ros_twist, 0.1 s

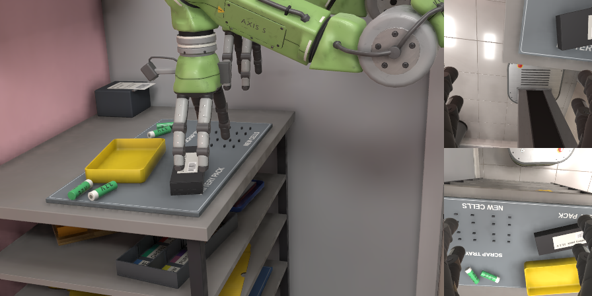R 353 -162 175, 0 0 -100, 0 100 0, 126, tips 18 -74 147, 18 74 147, -18 74 147, -18 -74 147. L 359 149 128, 0 0 -100, 0 -100 0, 126, tips 18 74 147, 18 -74 147, -18 -74 147, -18 74 147. Base. Camera 116 1002 425, 23 -92 -32, -97 -23 -5

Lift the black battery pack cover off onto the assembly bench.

right_twist: {linear: {x: 0.040, y: 0.024, z: -0.002}, angular: {x: 0.00, y: 0.01, z: 0.61}}
right_gripper: {position: 0.126}
right_thumb: {thumb_x: 0.000, thumb_y: 0.050, thumb_z: 0.000}
right_index: {index_x: 0.000, index_y: -0.050, index_z: 0.000}
right_middle: {middle_x: 0.000, middle_y: -0.050, middle_z: 0.000}
right_ring: {ring_x: 0.000, ring_y: 0.050, ring_z: 0.000}
left_twist: {linear: {x: 0.018, y: -0.033, z: -0.002}, angular: {x: 0.00, y: 0.01, z: 0.52}}
left_gripper: {position: 0.125}
left_thumb: {thumb_x: 0.000, thumb_y: -0.060, thumb_z: 0.000}
left_index: {index_x: 0.000, index_y: 0.060, index_z: 0.000}
left_middle: {middle_x: 0.000, middle_y: 0.060, middle_z: 0.000}
left_ring: {ring_x: 0.000, ring_y: -0.060, ring_z: 0.000}
cmd_vel: {linear: {x: 0.000, y: 0.000}, angular: {z: 0.00}}
